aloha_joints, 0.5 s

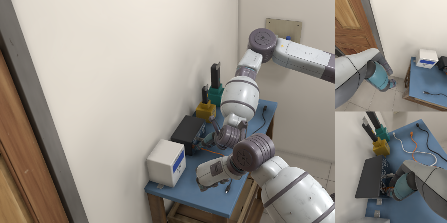R joints 141 13 -115 105 -110 98 44, 774 14 44, 79 3 -61, -27 -87 -40, 0, tips 22 45 152, 24 72 154, 9 56 78. L joints 131 86 -64 118 -88 84 -115, 616 422 295, 2 -42 -91, -91 -38 16, 10, tips 22 -37 153, 23 -79 155, 8 -55 93. Torso joints 272. Base. Camera 425 1249 1233, 29 -74 -61, -95 -29 -10
[2.282, 1.510, -1.109, 2.061, -1.537, 1.473, -2.009, 0.08, 0.022, -0.037, 0.153, 0.023, -0.079, 0.155, 0.008, -0.055, 0.093, 2.463, 0.222, -2.001, 1.828, -1.928, 1.712, 0.772, 0.00, 0.022, 0.045, 0.152, 0.024, 0.072, 0.154, 0.009, 0.056, 0.078, 0.272, 0.000, 0.000, 0.000]

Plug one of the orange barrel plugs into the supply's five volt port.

[2.282, 1.509, -1.109, 2.061, -1.536, 1.473, -2.009, 0.08, 0.022, -0.037, 0.153, 0.023, -0.079, 0.155, 0.008, -0.054, 0.093, 2.462, 0.222, -2.000, 1.835, -1.930, 1.714, 0.780, 0.00, 0.025, 0.060, 0.148, 0.027, 0.057, 0.149, 0.009, 0.056, 0.078, 0.272, 0.000, 0.000, 0.000]
